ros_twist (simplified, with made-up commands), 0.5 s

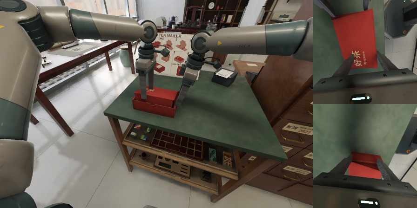R 615 5 76, 2 19 -98, -100 9 0, 96. L 603 168 95, -7 0 -100, -99 9 7, 87. Base. Head 13 41. Camera 133 18 432, 74 17 -65, 22 -98 0

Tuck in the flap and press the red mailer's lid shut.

right_twist: {linear: {x: 0.001, y: 0.001, z: 0.000}, angular: {x: 0.00, y: 0.00, z: 0.00}}
right_gripper: {position: 0.096}
left_twist: {linear: {x: 0.001, y: 0.000, z: 0.020}, angular: {x: -0.02, y: -0.19, z: 0.00}}
left_gripper: {position: 0.102}
cmd_vel: {linear: {x: 0.000, y: 0.000}, angular: {z: 0.000}}
head: {pan: 0.00, tilt: 0.00}
